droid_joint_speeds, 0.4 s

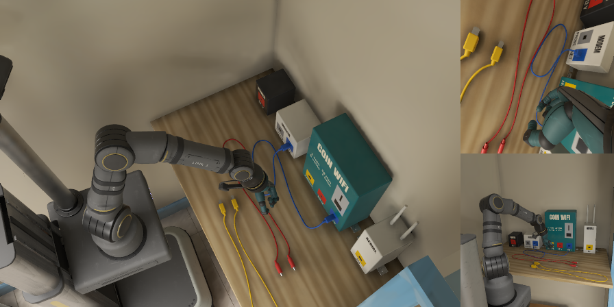R joints -44 20 -57 111 5 33 -67, 481 -118 929, -3 -74 -67, 67 48 -56, 11, tips 14 23 91, 14 56 92, 5 37 62. Torso joints 494. Base. Camera 251 -518 2254, 13 41 -90, 93 -37 -4

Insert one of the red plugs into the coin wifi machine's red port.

[0.00, 0.00, -0.30, 0.40, 0.14, -0.81, 0.49, 0.85, 0.000, 0.000, 0.000, 0.000, 0.000, 0.000, 0.000, 0.000, 0.000, 0.000, 0.000, 0.000, 0.000]
